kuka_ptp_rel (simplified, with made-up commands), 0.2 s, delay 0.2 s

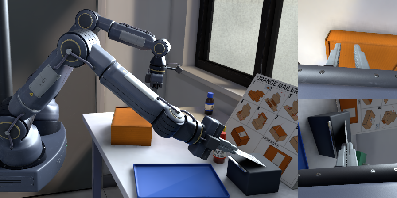R joints 3 39 -25 80 -84 -28 -26, 717 -346 925, 89 18 -42, 41 9 91, 0. L joints -28 40 -17 71 -8 80 13, 524 115 926, -9 1 -100, -5 -100 0, 28. Torso joints 399. Base. Camera 389 -1244 1328, 8 96 -28, 100 -7 5

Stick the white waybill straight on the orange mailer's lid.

R: PTP_REL {A1 -1.74, A2 -1.88, A3 -1.63, A4 -0.44, A5 -4.74, A6 -0.37, A7 5.41}
L: PTP_REL {A1 0.01, A2 0.03, A3 0.00, A4 -0.05, A5 0.01, A6 0.03, A7 0.00}
